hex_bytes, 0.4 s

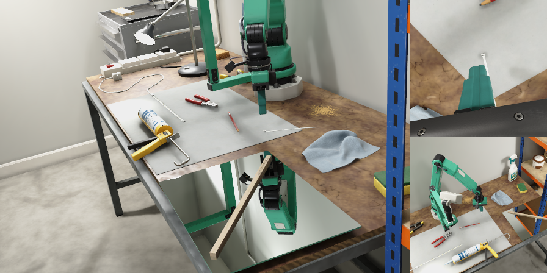R 98 503 1307, -2 100 -6, 7 6 100, 0. Camera 579, -6 40 92, 99 14 0

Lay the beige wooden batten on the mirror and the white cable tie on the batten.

80781E8B27CA7E97E4D61
